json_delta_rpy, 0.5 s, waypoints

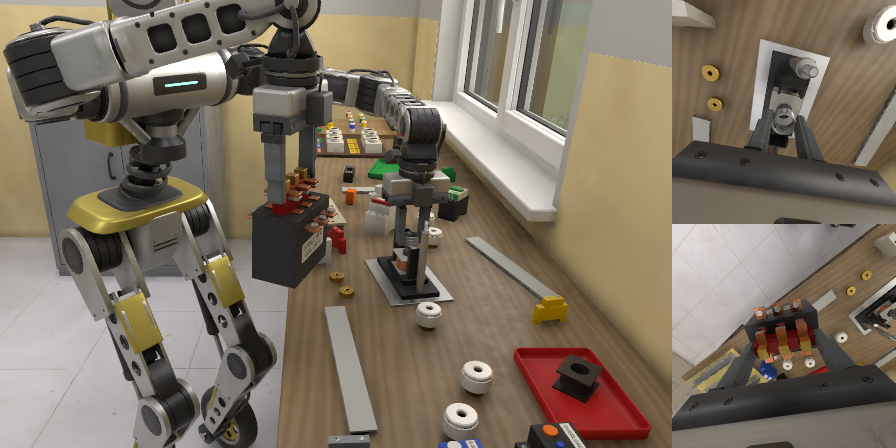R 542 -160 287, 0 0 -100, -31 95 0, 80. L 528 180 93, 0 0 -100, 63 78 0, 30. Base. Camera 976 -629 502, -56 73 -39, 78 62 3

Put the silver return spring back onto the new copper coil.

{"right": {"position": {"x": -0.7, "y": 0.1, "z": 2.5}, "rotation": {"roll": 0.1, "pitch": -0.1, "yaw": 0.0}, "grip": 0.63}, "left": {"position": {"x": -1.6, "y": 1.0, "z": -4.2}, "rotation": {"roll": 0.0, "pitch": -0.1, "yaw": -0.1}, "grip": 0.24}, "base": {"forward": 0.0, "left": -0.1, "turn_left": 0.0}}
